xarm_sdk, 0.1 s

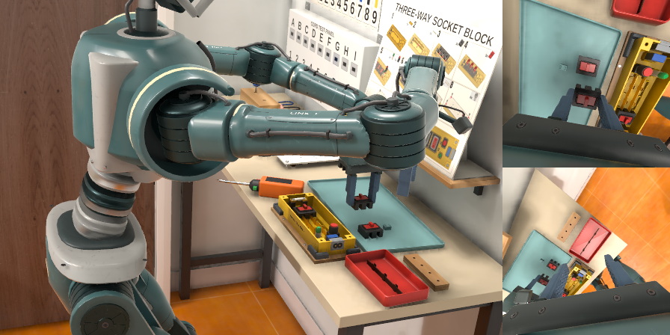R 481 -192 218, 0 0 -100, -65 -76 0, 66. L 524 33 73, 1 0 -100, -100 1 -1, 43. Base. Camera -215 -1203 732, 33 86 -39, 94 -33 6
right.set_servo_cartesian([481.4, -192.2, 218.4, -179.8, 0.0, -40.2])
right.set_gripper_position(513)
left.set_servo_cartesian([523.6, 33.2, 73.1, -179.7, -0.1, -90.4])
left.set_gripper_position(336)
base.move(0.0, 0.0, 0.0)

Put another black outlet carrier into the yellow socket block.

right.set_servo_cartesian([481.5, -191.9, 218.6, -179.8, 0.0, -40.2])
left.set_servo_cartesian([489.8, 38.0, 78.0, -179.8, -0.1, -90.3])
left.set_gripper_position(243)
base.move(0.0, 0.1, 0.0)
